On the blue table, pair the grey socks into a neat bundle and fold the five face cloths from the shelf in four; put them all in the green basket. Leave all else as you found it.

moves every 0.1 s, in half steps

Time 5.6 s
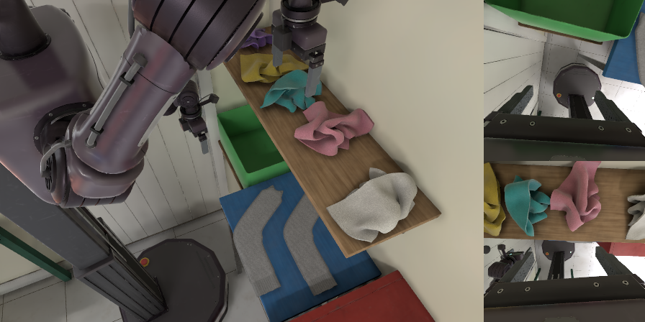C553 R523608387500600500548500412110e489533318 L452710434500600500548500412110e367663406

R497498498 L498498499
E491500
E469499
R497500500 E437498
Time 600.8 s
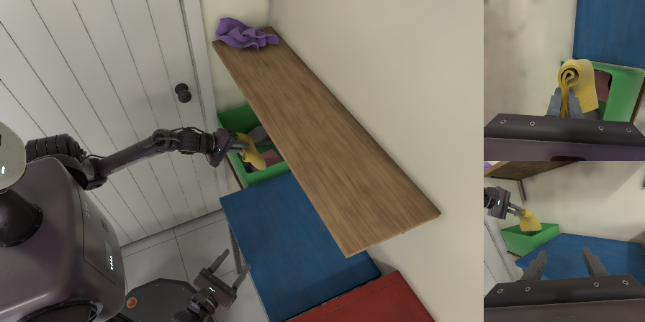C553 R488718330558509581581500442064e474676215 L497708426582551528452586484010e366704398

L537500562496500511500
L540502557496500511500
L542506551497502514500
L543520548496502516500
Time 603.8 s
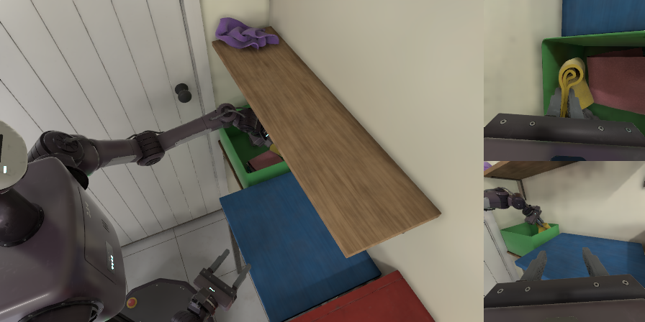C553 R488718330558509581581500442064e474676215 L529737453560578520426563475010e415689410

L476534490494500519500
L470532488494500521500
L468530487494500519500
L468526487494500519500e514498491
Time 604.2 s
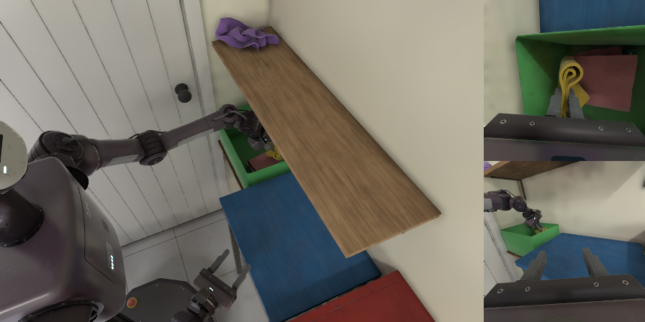C553 R488718330558509581581500442064e474676215 L524744451548586516418551473010e417688410

L467526487493500519500
L465526484493500519500
L465524486494500519500
L467520487495500517500
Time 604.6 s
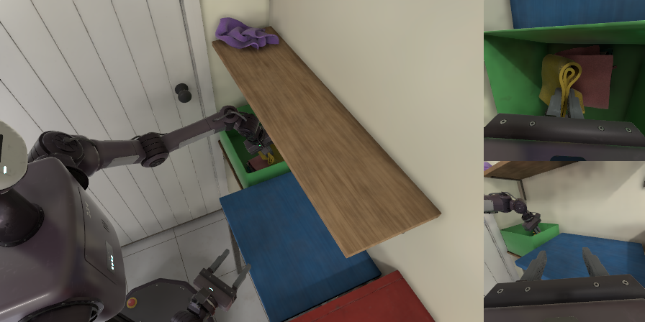C553 R488718330558509581581500442064e474676215 L517750448536593512412538471010e419689408

L470516488494500515500
L476512490495500513500
L483506493498500510500
L491504496
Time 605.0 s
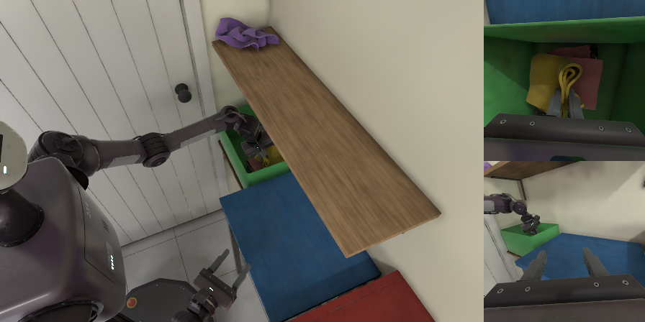C553 R488718330558509581581500442064e474676215 L512753447528596510409529470010e420688408

hold
hold
hold
L497496497498500499540
L496494499498500499540
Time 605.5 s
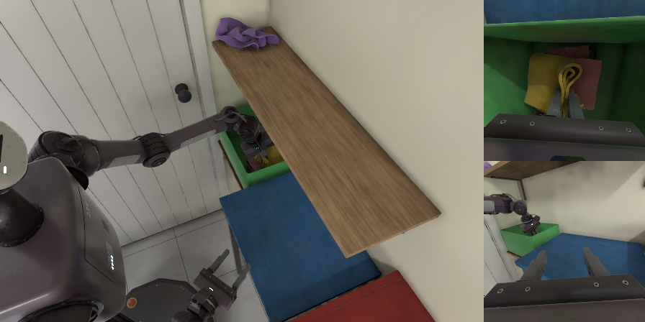C553 R488718330558509581581500442064e474676215 L512754446528596509409529470010e420688408

L498494499500500500540
L498492499500500500540
L496492499500498500540
L498492499500498500536
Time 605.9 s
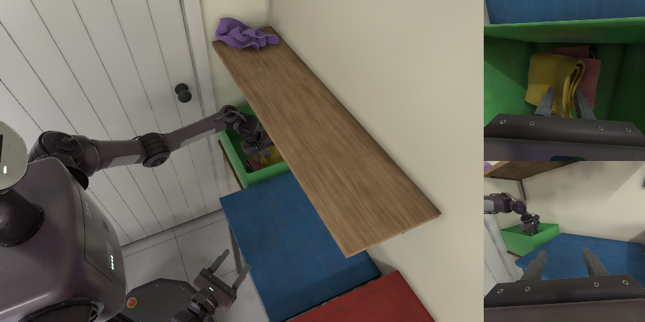C553 R488718330558509581581500442064e474676215 L512753446528596509409529469042e420688408

L498494499500500500500
L498494499
L497494501
L497492501
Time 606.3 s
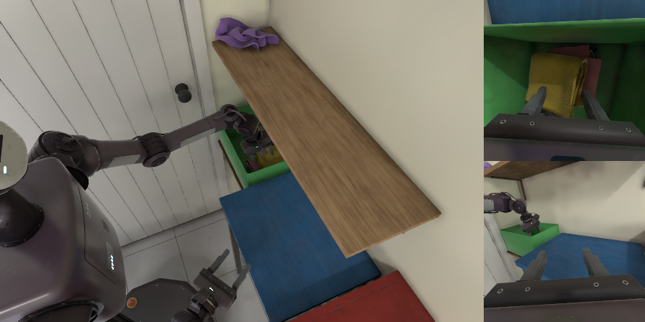C553 R488718330558509581581500442064e474676215 L512752447528596509409529469063e420688408

hold
L498494499
hold
hold
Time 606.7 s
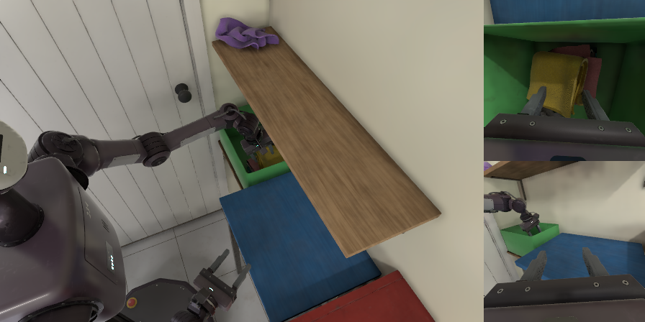C553 R488718330558509581581500442064e474676215 L512751447528596509409529469063e420688408

hold
L496490499501500498500
L494484498
L491476496501500496500
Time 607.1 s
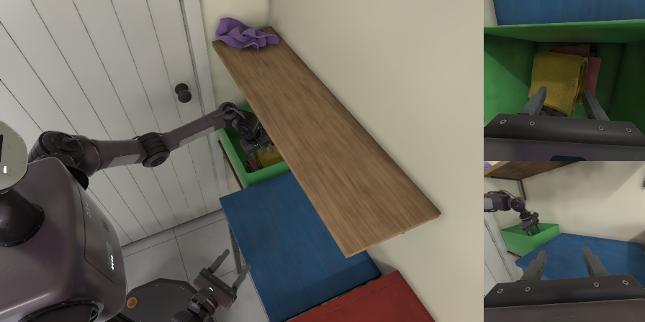C553 R488718330558509581581500442064e474676215 L512749447529595510410530469063e419688408

L491470496502500494500
L492468499502500494500
L492468499502500494500
L494466498500500494500
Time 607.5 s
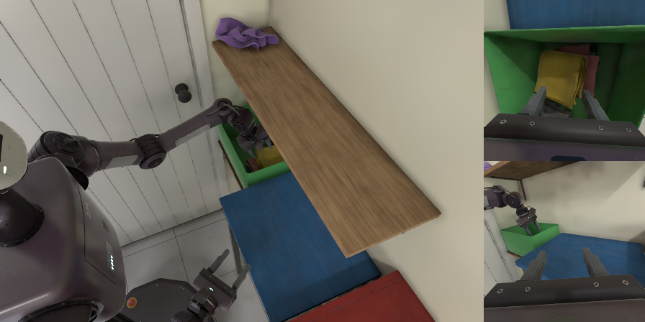C553 R488718330558509581581500442064e474676215 L510742447533594511411535470063e416691408

L496468499501500492500
L496470499503500493500
L496472499502500494500
L497478497501500496500
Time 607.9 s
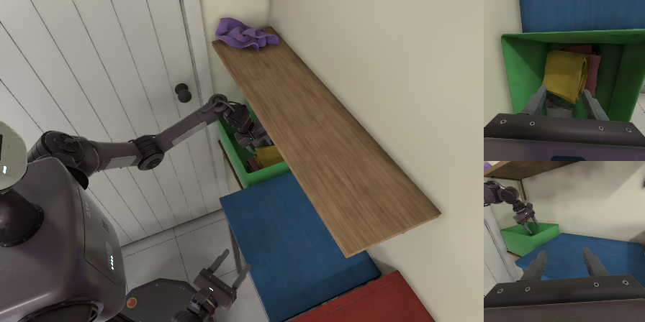C553 R488718330558509581581500442064e474676215 L510736447538592513413540470063e414692408

L499486497501500496500
L499492497
L498496499
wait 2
L499502502500500500537
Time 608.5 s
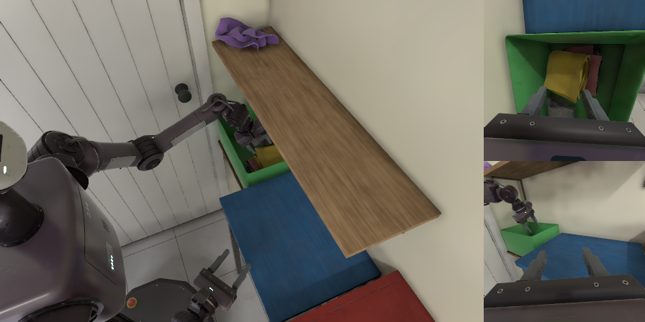C553 R488718330558509581581500442064e474676215 L510735447539591513414541471063e413692408

L499508504
L500514506501498498500
L501520509501496498500
L501520509500496500500
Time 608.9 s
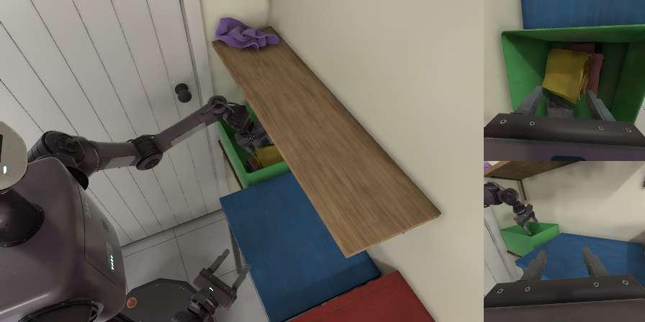C553 R488718330558509581581500442064e474676215 L510738448539591514414541469083e412692409

L503520508501496498500
L503520508501496498500
L503520503501496498500
L506520502
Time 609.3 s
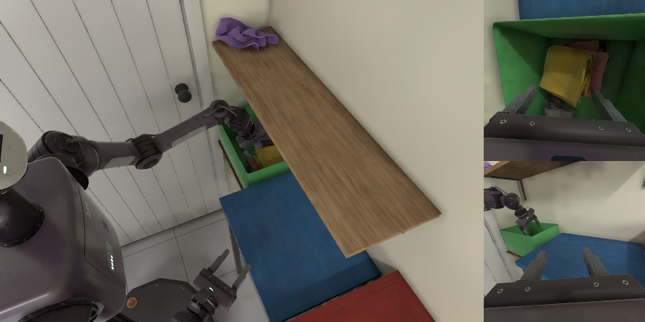C553 R488718330558509581581500442064e474676215 L512743450539591515416542467100e412692409

L506522502
L507520503
L507520503
L508520501
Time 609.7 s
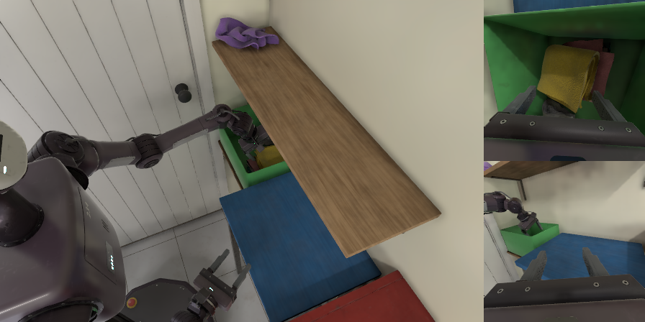C553 R488718330558509581581500442064e474676215 L513749451539591515416542467100e413691409

L508518501
L508518501
L506516502
L504510501
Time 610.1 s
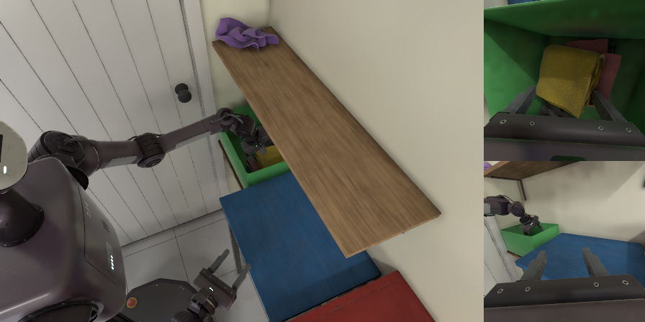C553 R488718330558509581581500442064e474676215 L516753452539591515416542467100e415690409

L502506501
hold
hold
hold
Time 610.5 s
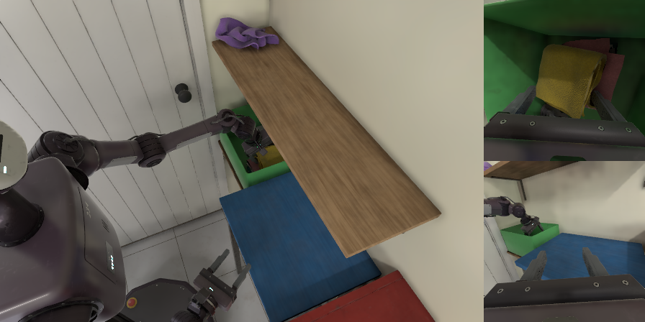C553 R488718330558509581581500442064e474676215 L516754452540591515416542467100e416690409

hold
L497498503
L493500506
L492498510
L488500513
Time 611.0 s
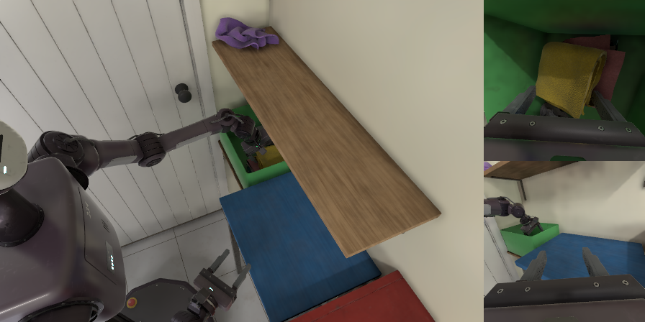C553 R488718330558509581581500442064e474676215 L515754453540591515416542467100e416690409

L490498515
L490498515
L491498516
L491498516
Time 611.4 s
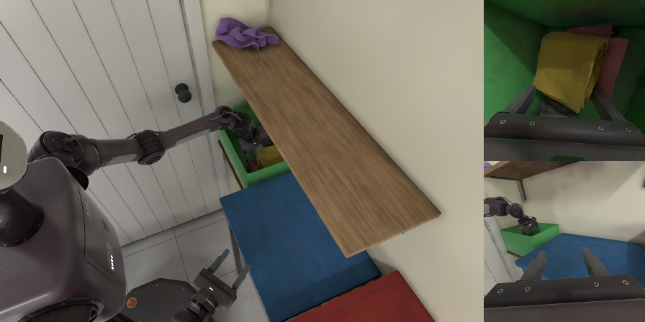C553 R488718330558509581581500442064e474676215 L513755457540591515416542467100e415689411

L492498514
L493498512
L494496510
L495496507
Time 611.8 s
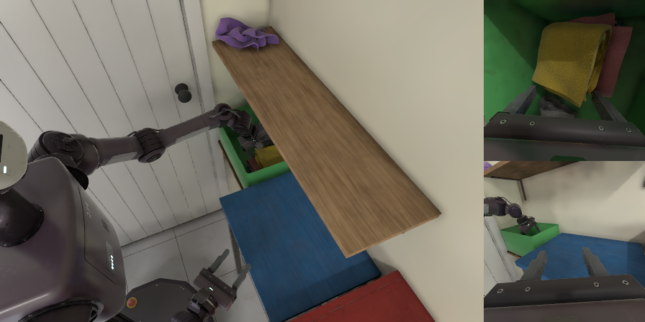C553 R488718330558509581581500442064e474676215 L512754460540591515416542467100e416687412

hold
hold
hold
hold
L493488495
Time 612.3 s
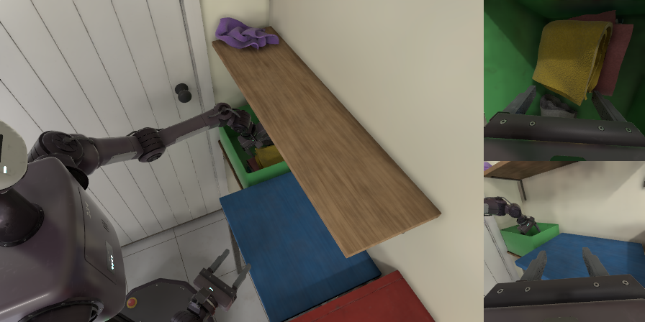C553 R488718330558509581581500442064e474676215 L512754461540591515416542467100e416687412

L488476493
L480464492
L476456490e484512498
L476450490501500498500e483514495
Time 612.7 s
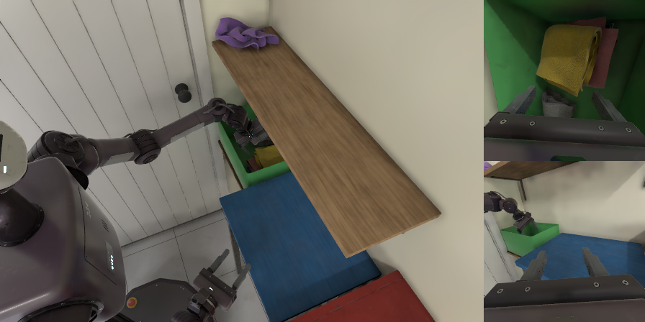C553 R488718330558509581581500442064e474676215 L508746459540590516416543467100e411690412

L481450488502500494500
L485450483504500491500
L489450480504500489500
L492454477505500487500
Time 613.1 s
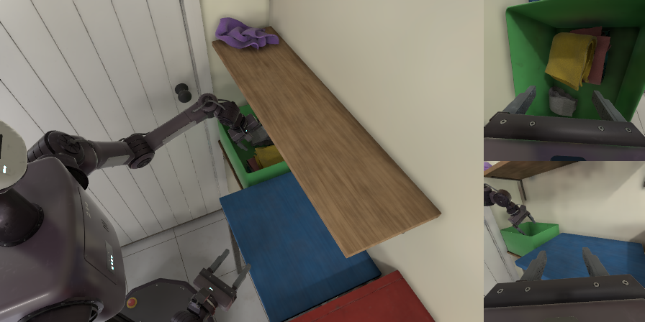C553 R488718330558509581581500442064e474676215 L505735456546587519419550468100e405694411

L496460477504500489500
L497468480503500493500
L500478485502500494500
L499490491
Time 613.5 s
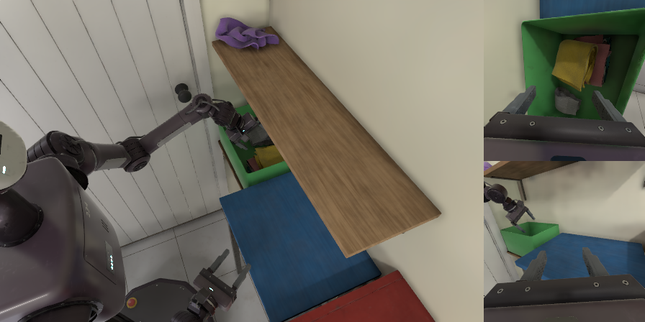C553 R488718330558509581581500442064e474676215 L505730452551583521422555469100e401696410

hold
hold
L498498499
L497496497501500498460
L488492491502500494460
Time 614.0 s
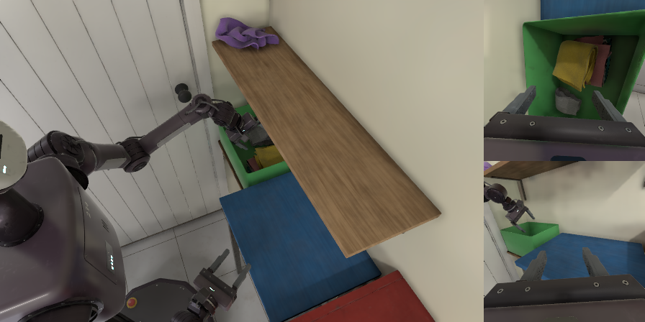C553 R488718330558509581581500442064e474676215 L505729452552583521423556470100e401696410

L477486482504500491460
L465478473507500483500
L455474467508500480460e419528476
L450472463507500477461
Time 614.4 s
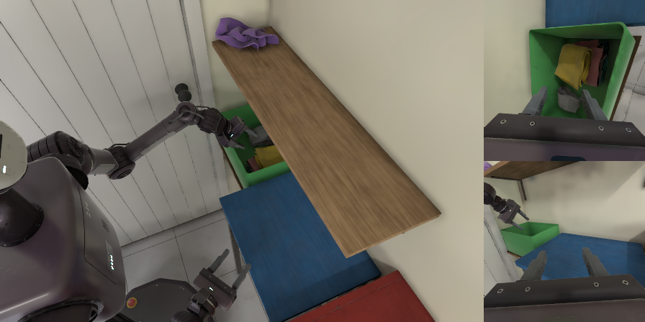C553 R488718330558509581581500442064e474676215 L497725446562574525431567472060e387701406

L451472461507500477500
L451472461509500478500
L453472462509500478500
L456474465508500480500
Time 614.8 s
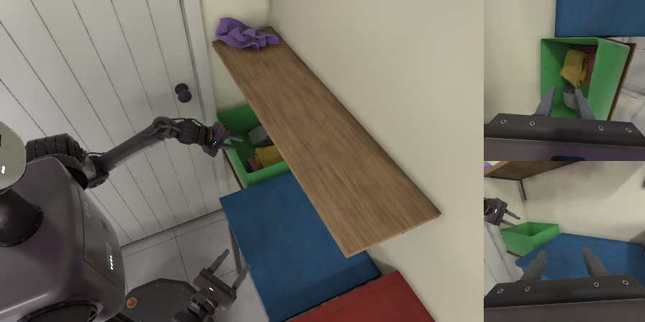C553 R488718330558509581581500442064e474676215 L486719438573561529443579477034e366703399

L461478469507500481500
L468482477506500485500e450500465
L478488485504500491500e470500473
L490494492
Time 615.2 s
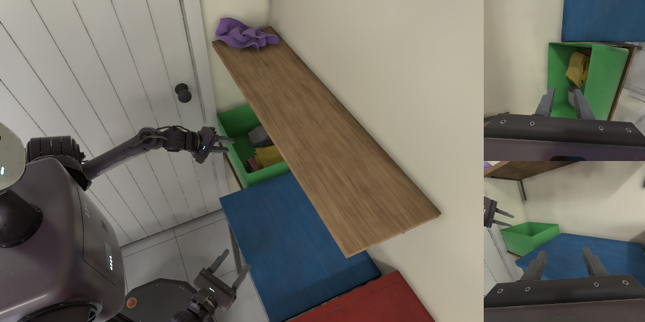C553 R488718330558509581581500442064e474676215 L481715433579553531451585480034e354703392

L497498497501500498500
hold
L498498499
hold
R498492499 L498492499
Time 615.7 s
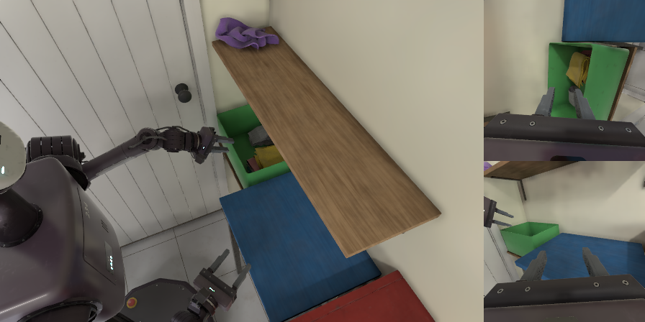C553 R488718330558509581581500442064e474676215 L481715433579553531451585480034e354703391

R498482499e500484500 L498482499e504484501
R498472499e499470502 L498472499e502470501
R498462499e499462502 L498462499e502460501
R498454499e501458498 L499454497e503460503
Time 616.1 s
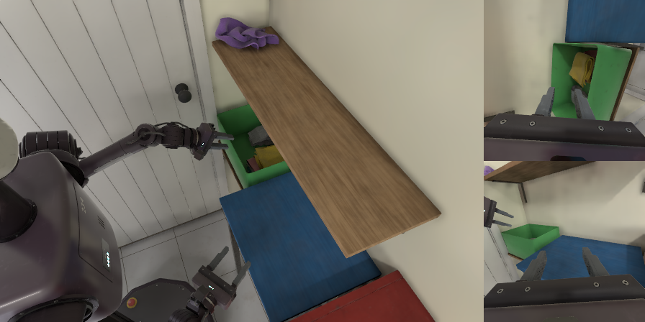C553 R488712330558509581581500442064e474670215 L481710433579553531451585480034e354697391

R498446499e501452496 L498444499e506460507
R498450499e501456498 L498450499e505460504
R496458499e500458500 L498458499e502460501
R499460497e500460500 L498460499e502460501
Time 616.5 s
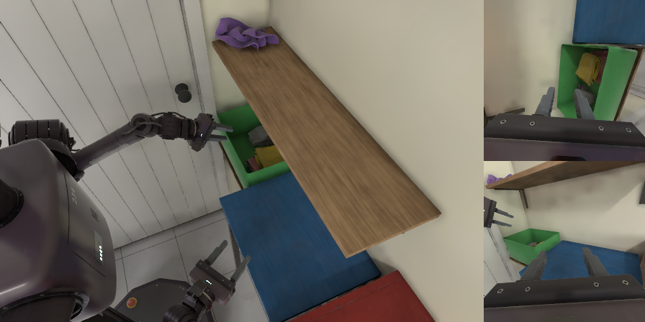C553 R488701330558509581581500442064e474661215 L481699433579553531451585480034e354688392

R498462499e502460501 L499460497e502460501
R498460499e501460503 L499460497e502460501
R498458499e500458500 L498458499e502460501
R498456499e500458500 L498456499e502460501
